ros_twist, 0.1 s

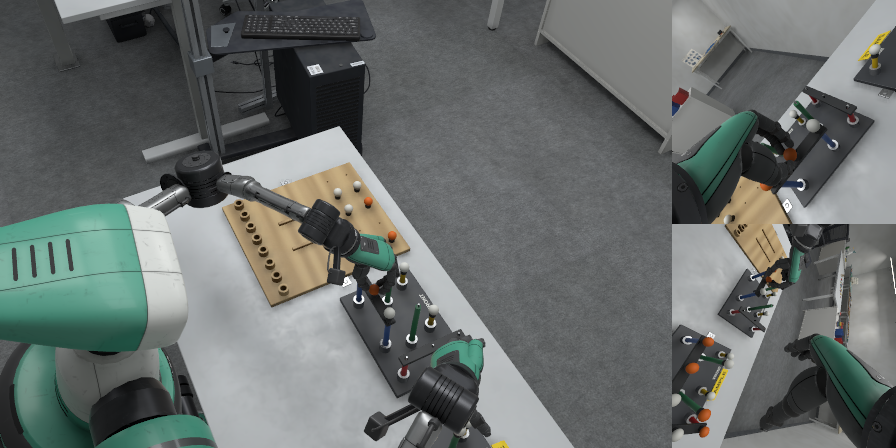R 540 -309 329, 46 -27 -84, 31 94 -13, 96, tips 15 -12 123, 21 106 124, 4 106 125, -13 107 122, -28 104 102. L 565 14 156, 0 0 -100, -94 35 0, 15, tips 12 -31 124, 25 -62 126, 6 -60 125, -10 -42 56, -22 -41 51. Base. Camera 180 -571 1211, 29 56 -78, 89 -45 1

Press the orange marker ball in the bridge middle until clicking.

right_twist: {linear: {x: 0.000, y: 0.000, z: 0.000}, angular: {x: 0.00, y: 0.00, z: 0.00}}
right_gripper: {position: 0.096}
right_thumb: {thumb_x: 0.000, thumb_y: 0.000, thumb_z: 0.000}
right_index: {index_x: 0.000, index_y: 0.000, index_z: 0.000}
right_middle: {middle_x: 0.000, middle_y: 0.000, middle_z: 0.000}
right_ring: {ring_x: 0.000, ring_y: 0.000, ring_z: 0.000}
right_little: {little_x: 0.000, little_y: 0.000, little_z: 0.000}
left_twist: {linear: {x: 0.007, y: 0.009, z: 0.109}, angular: {x: 0.00, y: 0.00, z: 0.00}}
left_gripper: {position: 0.031}
left_thumb: {thumb_x: 0.011, thumb_y: 0.056, thumb_z: 0.000}
left_index: {index_x: -0.006, index_y: -0.057, index_z: -0.005}
left_middle: {middle_x: 0.004, middle_y: -0.060, middle_z: 0.000}
left_ring: {ring_x: 0.000, ring_y: 0.006, ring_z: 0.020}
left_little: {little_x: -0.008, little_y: 0.002, little_z: 0.024}
cmd_vel: {linear: {x: 0.000, y: 0.000}, angular: {z: 0.00}}
